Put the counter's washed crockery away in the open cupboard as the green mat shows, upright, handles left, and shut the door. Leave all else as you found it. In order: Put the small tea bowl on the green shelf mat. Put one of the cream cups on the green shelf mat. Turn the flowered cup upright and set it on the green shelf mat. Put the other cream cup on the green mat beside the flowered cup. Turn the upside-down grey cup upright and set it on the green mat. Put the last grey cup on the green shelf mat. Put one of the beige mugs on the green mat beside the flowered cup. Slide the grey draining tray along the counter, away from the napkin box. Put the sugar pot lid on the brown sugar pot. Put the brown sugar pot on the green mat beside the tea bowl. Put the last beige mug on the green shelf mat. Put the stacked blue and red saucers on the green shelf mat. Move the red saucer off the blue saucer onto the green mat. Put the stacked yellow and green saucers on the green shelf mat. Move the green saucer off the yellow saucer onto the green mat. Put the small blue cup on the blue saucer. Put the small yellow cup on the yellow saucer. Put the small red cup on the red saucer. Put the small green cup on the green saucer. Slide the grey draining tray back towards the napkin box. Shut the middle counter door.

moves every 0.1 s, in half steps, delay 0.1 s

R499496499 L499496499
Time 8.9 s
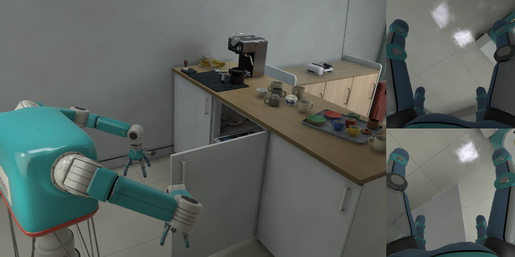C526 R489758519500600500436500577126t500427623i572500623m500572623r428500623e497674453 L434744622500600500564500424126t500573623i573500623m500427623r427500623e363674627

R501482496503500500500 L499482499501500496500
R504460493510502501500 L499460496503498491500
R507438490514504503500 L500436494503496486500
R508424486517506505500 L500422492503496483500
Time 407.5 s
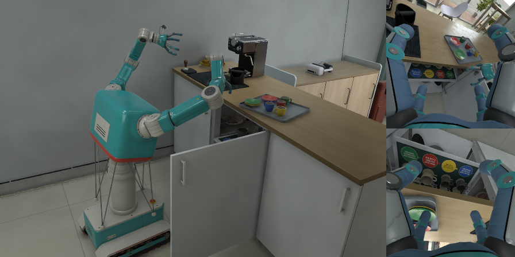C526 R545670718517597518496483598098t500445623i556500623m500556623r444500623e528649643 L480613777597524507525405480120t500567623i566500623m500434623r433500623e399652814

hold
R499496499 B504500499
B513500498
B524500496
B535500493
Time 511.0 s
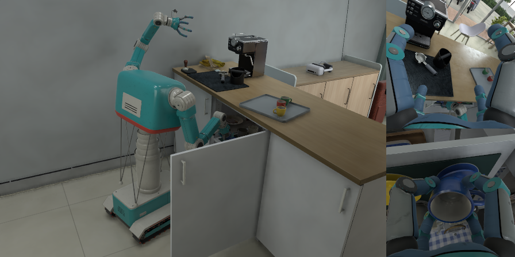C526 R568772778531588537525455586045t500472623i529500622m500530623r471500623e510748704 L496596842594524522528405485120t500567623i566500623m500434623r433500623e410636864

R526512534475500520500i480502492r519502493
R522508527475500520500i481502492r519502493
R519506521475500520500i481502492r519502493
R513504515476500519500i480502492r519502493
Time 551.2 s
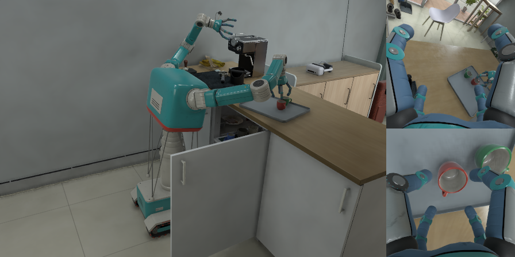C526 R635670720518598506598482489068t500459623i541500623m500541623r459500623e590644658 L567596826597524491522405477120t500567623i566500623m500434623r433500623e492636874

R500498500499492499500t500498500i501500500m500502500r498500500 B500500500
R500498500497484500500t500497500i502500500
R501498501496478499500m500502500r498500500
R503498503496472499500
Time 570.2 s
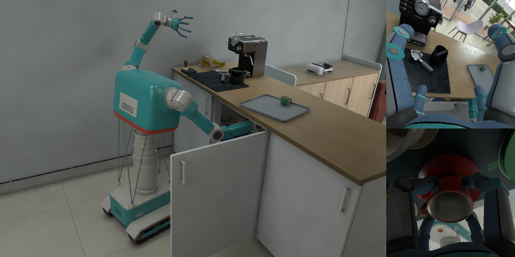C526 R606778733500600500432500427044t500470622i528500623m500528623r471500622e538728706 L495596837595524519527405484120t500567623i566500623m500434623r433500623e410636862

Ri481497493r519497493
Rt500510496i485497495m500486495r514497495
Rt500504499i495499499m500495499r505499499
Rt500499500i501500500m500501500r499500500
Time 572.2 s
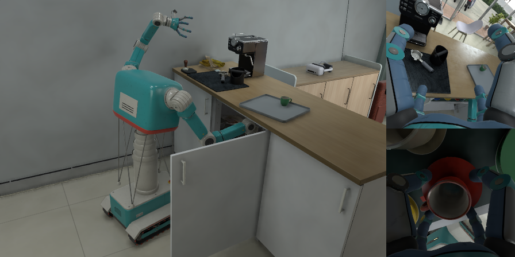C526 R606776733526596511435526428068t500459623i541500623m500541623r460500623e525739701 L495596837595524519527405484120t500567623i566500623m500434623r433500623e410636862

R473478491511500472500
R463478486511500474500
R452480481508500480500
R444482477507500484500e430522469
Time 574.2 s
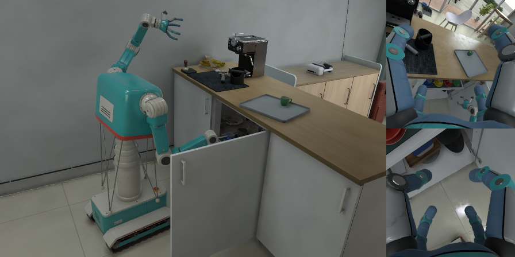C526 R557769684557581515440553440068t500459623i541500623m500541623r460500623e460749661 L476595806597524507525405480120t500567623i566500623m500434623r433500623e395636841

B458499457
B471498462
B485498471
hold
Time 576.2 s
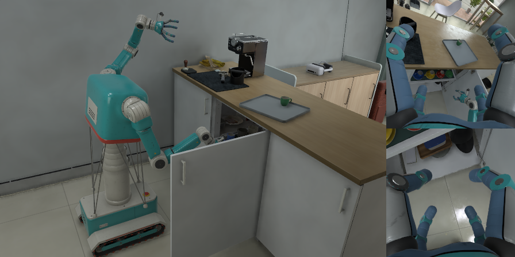C526 R551754690556577531462558428068t500459623i541500623m500541623r460500623e458746650 L474596792597524499523405478120t500567623i566500623m500434623r433500623e395636835

R504404631493434485500e594456510
R492402626487432482500e599444512
R484402615481430482500e601432511
R476404602477430481500e601418511
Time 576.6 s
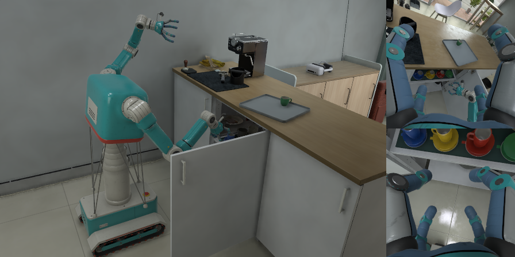C526 R551734719545574550508553415068t500459623i541500623m500541623r460500623e478737653 L474596793597524499523405478120t500567623i566500623m500434623r433500623e395636834

R473410580471432481500e596408510
R474418558467436482500e589398506
R479420536466440484500e582388504
R486422514463446484500e571382502
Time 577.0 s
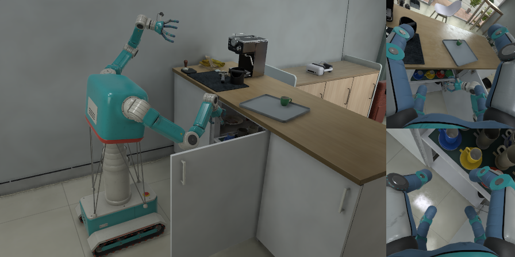C526 R546716735530581551555529422068t500459623i541500623m500541623r460500623e499717655 L474596793597524499523405478120t500567623i566500623m500434623r433500623e395636835

R493424496460454487500e559378496
R501426479462462491500e547378492
R508424463463466492500e537380485
R509424453466472495500e524388478
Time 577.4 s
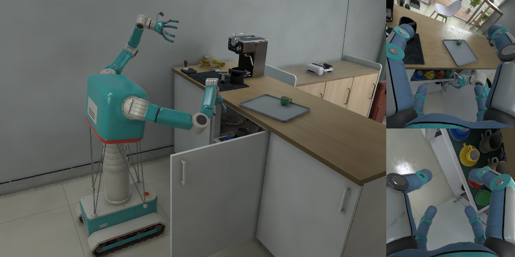C526 R545701733523591535580502440068t500459623i541500623m500541623r460500623e512691654 L474596793597524499523405478120t500567623i566500623m500434623r433500623e395636835

R510422446472480498500e515394479
R510422443476484499500e507402473
R509428442479488502500e501412476
R508432446483492503500e497424480
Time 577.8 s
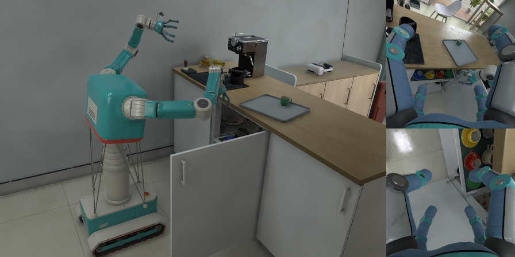C526 R547685721521596518588489454068t500459623i541500623m500541623r460500623e516668649 L474596792597524499523405478120t500567623i566500623m500434623r433500623e395636835

R505438452487494504500e494436480
R502448458490494504500e493448479
R501460465494496503500e491460483
R500468475496498501500e494476486
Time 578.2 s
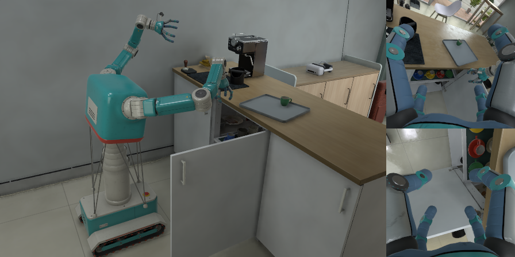C526 R549673711518598511590488459068t500459623i541500623m500541623r460500623e515654645 L474596793597524499523405478120t500567623i566500623m500434623r433500623e395636835

R498480484e497488494
Re497492494
hold
hold
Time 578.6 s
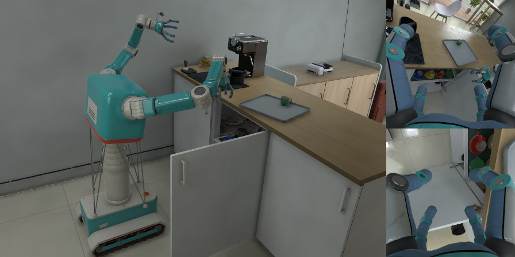C526 R549670708517598509591488459068t500459623i541500623m500541623r460500623e514650643 L474596793597524499523405478120t500567623i566500623m500434623r433500623e395636835

hold
hold
R499498499 B503500500
B511500499
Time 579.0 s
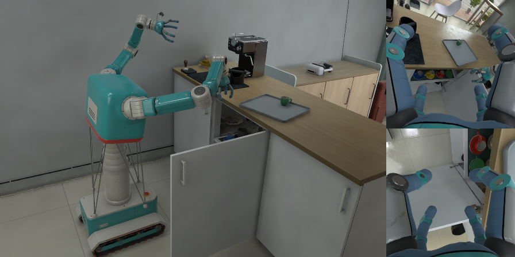C526 R549670708517598509591488459068t500459623i541500623m500541623r460500623e514649643 L474596792597524499523405478120t500567623i566500623m500434623r433500623e395636834

B520500497
B529500496
B537500497
B546499498
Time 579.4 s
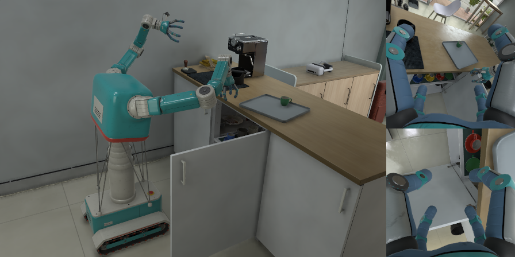C526 R557670710517598509590488458068t500459623i541500623m500541623r460500623e520650645 L484596796597524497523405478120t500567623i566500623m500434623r433500623e404636838

B553499496
B558499496
B562499495
B567499495
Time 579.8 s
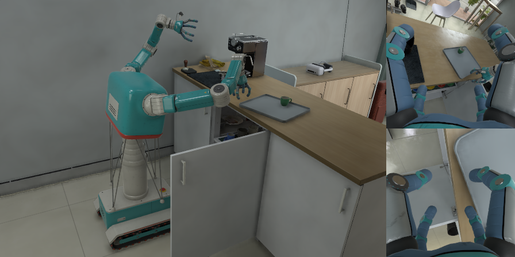C526 R581670719518598508589488456068t500459623i541500623m500541623r460500623e544649655 L510596806597524495522405477120t500567623i566500623m500434623r433500623e434636852

B570498495
B571498496
B570498498
B568498501
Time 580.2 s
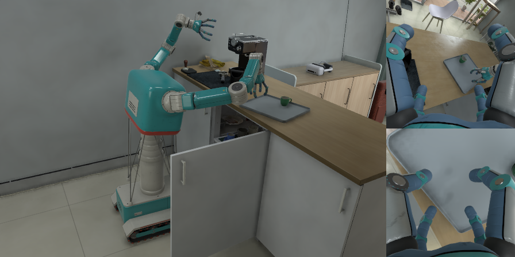C526 R608670726518598508587488452068t500459623i541500623m500541623r460500623e568649664 L541596816597524491522405477120t500567623i566500623m500434623r433500623e466636865

B565498502
B561498503
B555498504
B549498506
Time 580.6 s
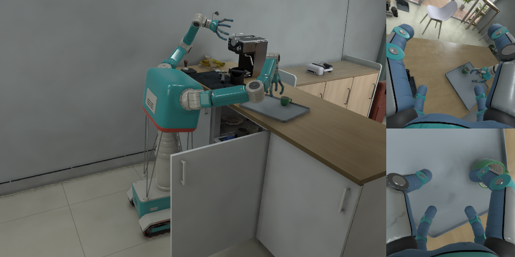C526 R630670732518598507586488450068t500459623i541500623m500541623r460500623e586649670 L565596824596524489521405476120t500567623i566500623m500434623r433500623e488636873

B541499506
B534499507
B526499507
B516499508
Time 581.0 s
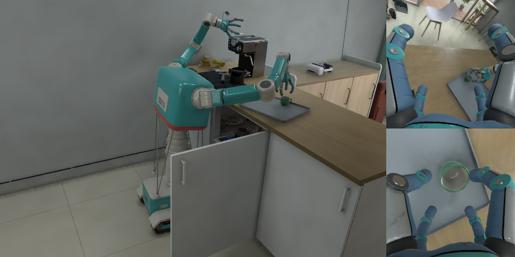C526 R645670737518598507585488449068t500459623i541500623m500541623r460500623e601649675 L581596829596524487521405476120t500567623i566500623m500434623r433500623e506636880

hold
hold
hold
hold
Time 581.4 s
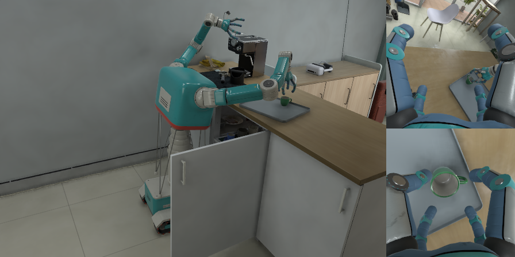C526 R647670740518598507586488450068t500459623i541500623m500541623r460500623e606649678 L581596832596524489521405476120t500567623i566500623m500434623r433500623e508636882

hold
hold
hold
hold
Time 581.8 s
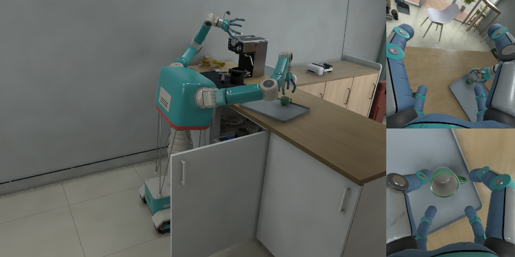C526 R647670740518598507586488450068t500459623i541500623m500541623r460500623e606649679 L582596832596524489521405476120t500567623i566500623m500434623r433500623e508636882

hold
R499508496499502504500t500498500i502500500m500502500r497500500
R498518493499504507500e501502499
R500530494496504510500i502500500e497496494
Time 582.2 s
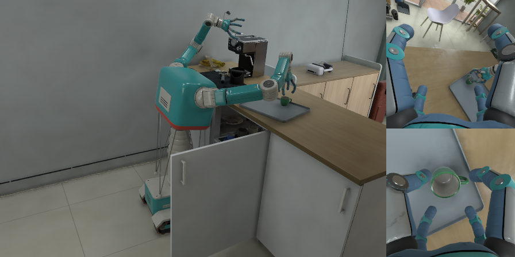C526 R647672739516599507586490449070t500458623i541500623m500542623r459500623e606650679 L582596832596524489521405476120t500567623i566500623m500434623r433500623e508636882

R500532494496504510500e499492499
R499534496496504513500e500496503
R499532496496502513500
R499530499496500510500
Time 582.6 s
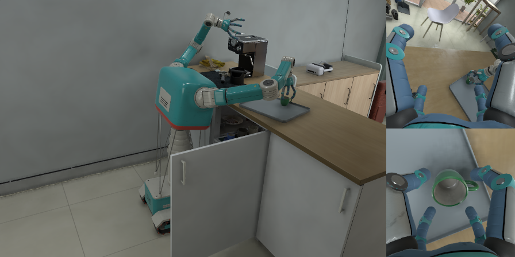C526 R647679738507600503585495447072t500457623i543500623m500543623r457500623e606649678 L582596832596524489521405476120t500567623i566500623m500434623r433500623e508636882

R500528500496500510500
R500522500497500509500
R499516499497500506500
R499508499
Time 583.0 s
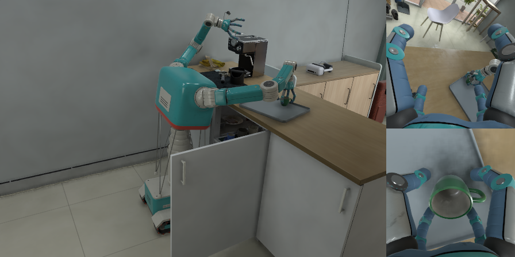C526 R647686738501600501585500447072t500457623i543500623m500543623r457500623e607652680 L582596832596524489521405476120t500567623i566500623m500434623r433500623e508636882

hold
hold
hold
Rt500505500i495500500m500495500r505500500
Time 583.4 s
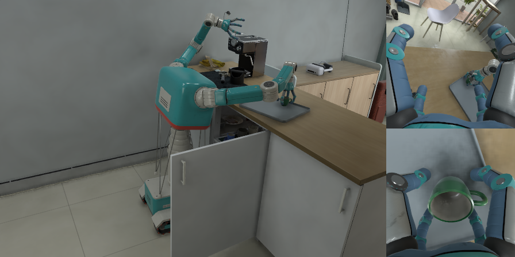C526 R647687738500600500585500447072t500457623i543500623m500543623r457500623e607652681 L582596832596524489521405476120t500567623i566500623m500434623r433500623e508636882

hold
Rt500505500i495500500
Rt500505500i495500500m500495500r505500500
Rt500505500i495500500m500495500r504500500
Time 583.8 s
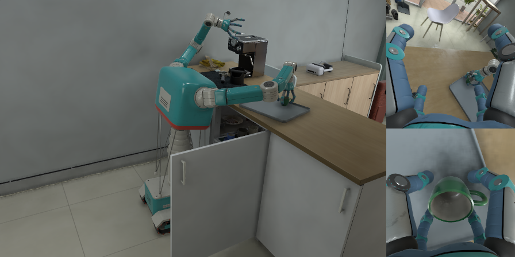C526 R647687738500600500585500447063t500462623i538500623m500538623r461500623e607652681 L582596832596524489521405476120t500567623i566500623m500434623r433500623e508636882

Rt500505500i495500500r505500500
Rt500505500i495500500m500495500r504500500
Rt500505500i494500500m500495500r504500500
Rt500505500i494500500r504500500
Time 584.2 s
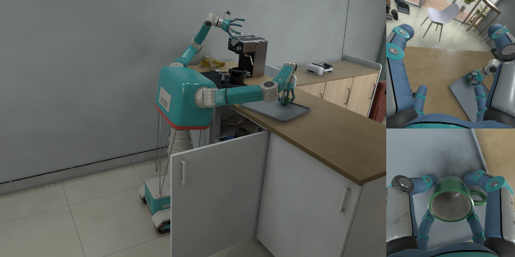C526 R647687738500600500585500447052t500468623i533500623m500533623r466500623e607652681 L582596832596524489521405476120t500567623i566500623m500434623r433500623e508636882

Rt500505500i494500500m500495500r504500500
Rt500499500i499500500m500501500r504500501
Rt500501500i498500499m500499500r501500500
Rt500507498i490500497m500491498r508500498
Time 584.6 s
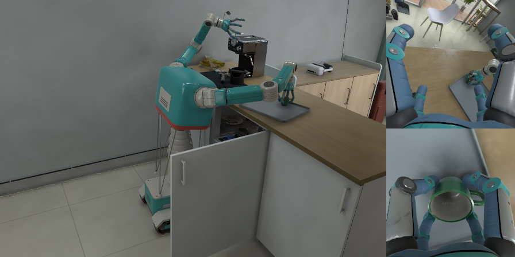C526 R647686738500600500585500447049t500470623i530500624m500532623r469500623e607652680 L582596832596524489521405476120t500567623i566500623m500434623r433500623e508636882

Rt500513496i482500494m500483495r515500495
Rt500515494i478500491m500478492r520500492
hold
R497496500m500480492
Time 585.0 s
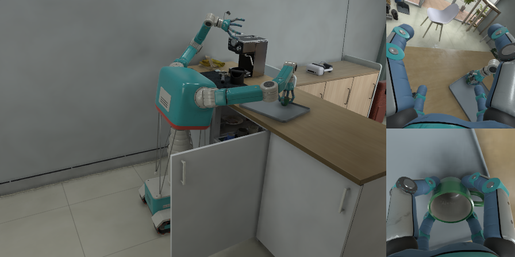C526 R647687738500600500585500447044t500472623i528500623m500530623r470500623e607652680 L582596832596524489521405476120t500567623i566500623m500434623r433500623e508636882

Rr518500493
hold
hold
R499490501
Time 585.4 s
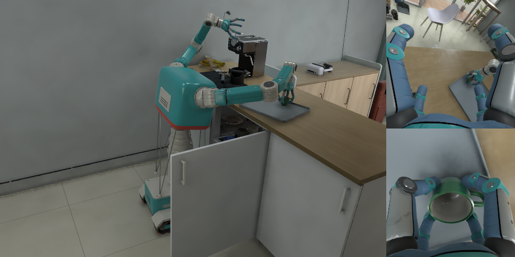C526 R647686738500600500585500447044t500472623i528500623m500530623r470500622e607652680 L582596832596524489521405476120t500567623i566500623m500434623r433500623e508636882

R497482500503500497500
R499476499504500490500
R497472497507500484500
R491470497510500479500
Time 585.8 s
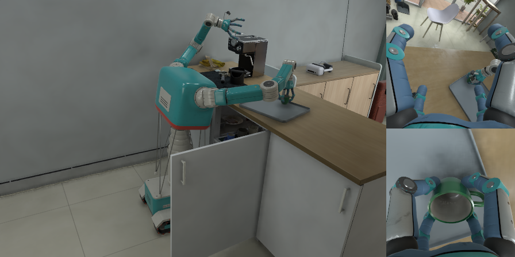C526 R647683738505600502585497447044t500472623i528500623m500530623r470500622e607651679 L582596832596524489521405476120t500567623i566500623m500434623r433500623e508636882

R484470493511500474500
R473472488511500472500
R463472484512500470500
R459476482511500477500
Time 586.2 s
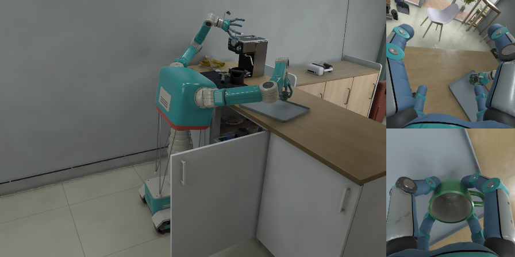C526 R644677737524596510583484447044t500472623i528500623m500530623r470500622e604649670 L582596832596524489521405476120t500567623i566500623m500434623r433500623e508636882

R464482485507500484500
R477490492503500491500
hold
hold
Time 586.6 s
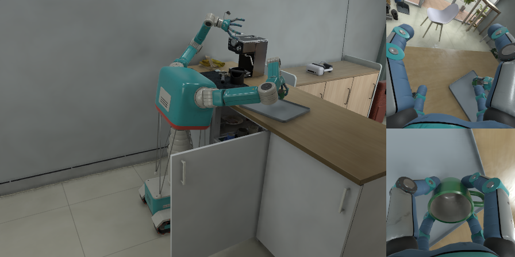C526 R638675734535593514581478446044t500472623i528500623m500530623r470500622e601648661 L582596832596524489521405476120t500567623i566500623m500434623r433500623e508636882

hold
R497496497 B498500501
B491500503
R497496497501500499500 B481500507
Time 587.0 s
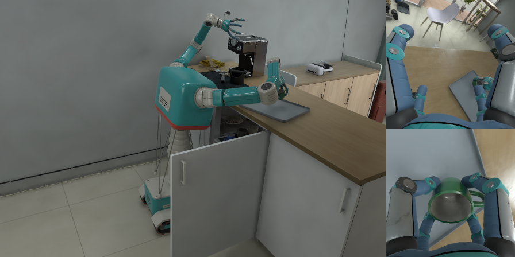C526 R638675734534593514581478446044t500472623i528500623m500530623r470500622e600648660 L582596832596524489521405476120t500567623i566500623m500434623r433500623e508636882

B471500509
B463500511
B454500514
B446501517
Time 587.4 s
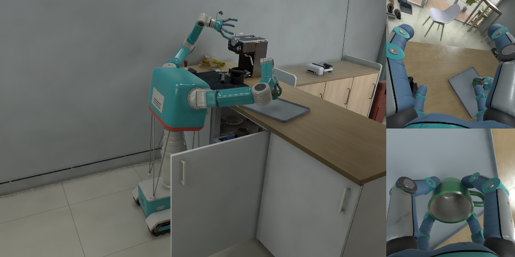C526 R623675732534593516583478449044t500472623i528500623m500530623r470500622e588648657 L564596828597524492522405477120t500567623i566500623m500434623r433500623e488636875

B441501519
R499496499 B435501525
R497496503 L496496501 B432501526
B431501527
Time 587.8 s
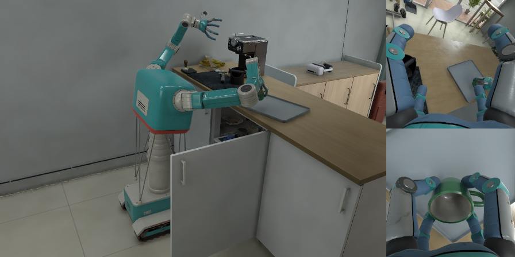C526 R602675727533593517585478452044t500472623i528500623m500530623r470500622e573648651 L539596820597524496523405478120t500567623i566500623m500434623r433500623e466636866

B431501530
B432501531
B435501533
B441501533
